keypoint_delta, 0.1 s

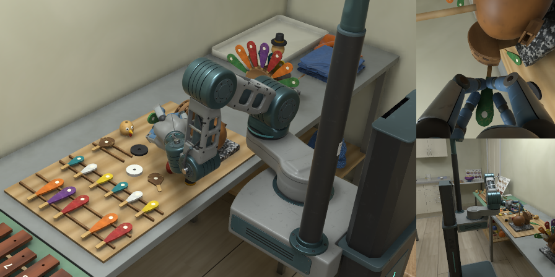R -62 971 1528, -18 21 96, -81 53 -26, 23, tips 0 -9 156, 13 0 157, 0 33 156, -28 0 157. Base. Camera 1114, 3 56 83, 100 -6 0

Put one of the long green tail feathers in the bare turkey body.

R503504503497500499504496501t500501499i498500499m500497499r502500500
